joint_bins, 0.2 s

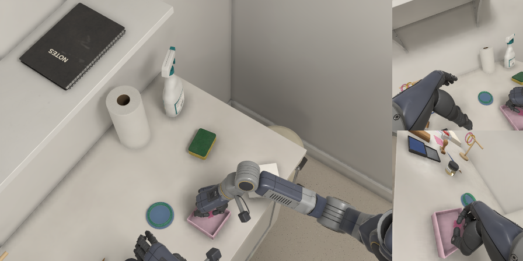R joints 24 39 -40 84 41 -80 -23, 556 -103 41, 0 0 -100, 71 71 0, 2, tips 18 34 106, 19 57 108, 6 44 65, -10 42 57, -22 42 52. L joints 25 50 -38 113 26 -89 43, 548 101 259, 32 -35 -88, -95 -7 -32, 96, tips 15 12 123, 21 -106 124, 4 -106 125, -13 -107 122, -28 -104 102. Torso joints 636. Camera 211 310 1523, 33 -37 -87, -81 -59 -5

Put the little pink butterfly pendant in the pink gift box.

128 124 127 123 127 135 123 1 128 128 128 128 128 128 128 128 128 128 128 128 128 128 128 128 128 128 128 128 128 128 255 128 128 128 128 128 128 128 128 128 128 128 128 128 128 128 128
